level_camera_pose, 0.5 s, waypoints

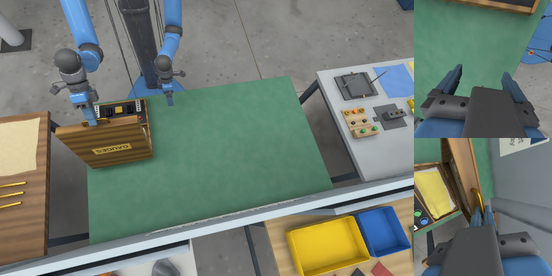R -377 773 335, 14 78 -62, 16 -63 -76, 10. L -131 1032 605, 4 98 -20, -21 20 96, 92. Base. Camera 1166, 7 94 34, 100 -7 0
R406693334514578438516437424010 L467758401504598480479520596092 B500500500

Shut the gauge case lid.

R404694340514577438518436425007
